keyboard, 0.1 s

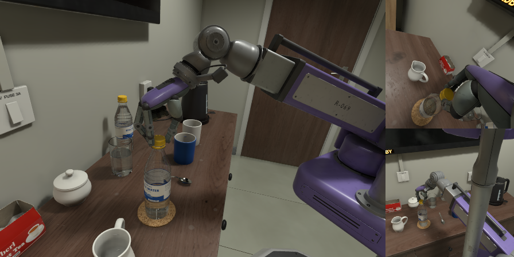R -58 217 409, 1 100 -8, -94 -2 -34, 22, tips 14 27 121, 24 64 123, 6 65 122, -8 28 66, -17 30 57. Camera 1240, 4 42 91, 100 -8 0

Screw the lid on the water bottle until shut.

> e6 x15
